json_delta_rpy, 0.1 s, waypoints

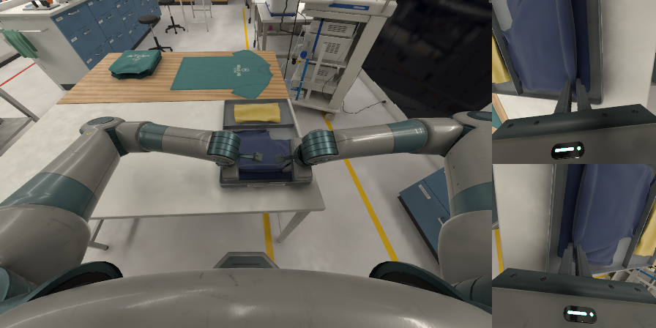R 494 -161 871, 38 8 -92, 92 5 38, 7. L 493 44 870, 38 -3 -92, -92 -5 -38, 11. Base. Head 0 54. Camera 128 -1 1415, 58 0 -82, 0 -100 0

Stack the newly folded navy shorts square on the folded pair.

{"right": {"position": {"x": -0.6, "y": -0.3, "z": -0.1}, "rotation": {"roll": -0.1, "pitch": -0.3, "yaw": 0.1}, "grip": 0.03}, "left": {"position": {"x": -0.3, "y": 0.4, "z": -0.2}, "rotation": {"roll": 0.1, "pitch": -0.6, "yaw": 0.0}, "grip": 0.05}, "base": {"forward": 0.5, "left": 0.6, "turn_left": 0.0}, "head": {"pan": -0.5, "tilt": -0.1}}
